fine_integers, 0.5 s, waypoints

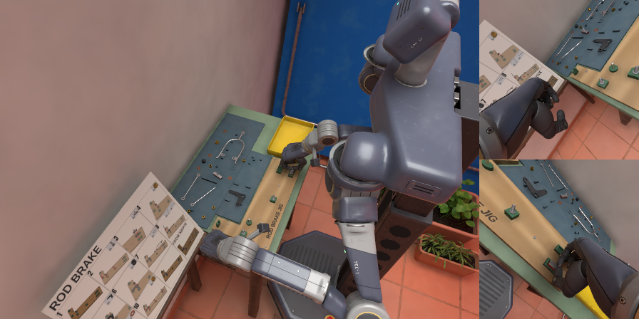R 266 -94 21, -8 -7 -99, 98 16 -10, 0, tips 18 37 106, 20 52 108, 7 45 63, -10 43 56, -22 41 51. L 361 339 66, 0 0 -100, -91 42 0, 8, tips 18 -30 106, 18 -64 108, 6 -43 74, -10 -40 66, -22 -39 60. Base. Camera 138 705 1005, 26 -59 -76, -92 -39 0
26627,-9358,2071,-20128,-23836,1744,0,1785,3657,10594,1954,5238,10761,672,4468,6297,-1003,4268,5592,-2172,4123,5078,36116,33923,6551,16854,-26494,23,820,1768,-3019,10615,1777,-6385,10761,614,-4293,7358,-1005,-4034,6576,-2153,-3903,5984,0,0,0

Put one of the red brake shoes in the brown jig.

26733,-9222,1697,-20533,-24280,62,0,1868,4213,10347,2012,4744,10509,673,4471,6289,-960,4152,5673,-2131,4124,5077,36181,33847,6545,16852,-26491,16,857,1829,-2980,10618,1841,-6324,10767,584,-4324,7349,-1009,-4043,6505,-2110,-3911,5933,52,-52,-2
